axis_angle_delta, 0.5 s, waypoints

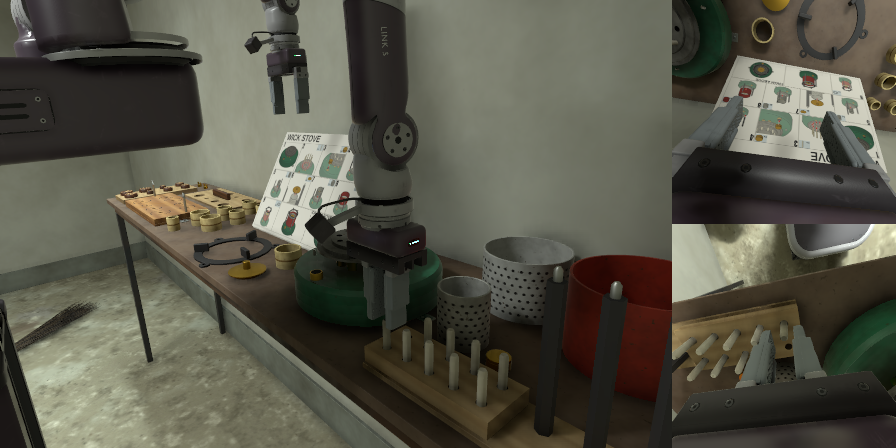R 304 -259 82, -1 0 -100, 0 100 0, 25. L 487 240 337, 0 -1 -100, 0 100 -1, 94. Base. Camera -36 -625 352, 57 77 -28, 80 -60 -6

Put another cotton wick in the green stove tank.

right position: 0.0 0.0 -0.9; rotation: -0.14 -0.99 -0.03 0.3
left position: 0.0 0.0 0.0; rotation: 0.93 0.35 0.00 0.5
base: 0.0 0.0 0.0
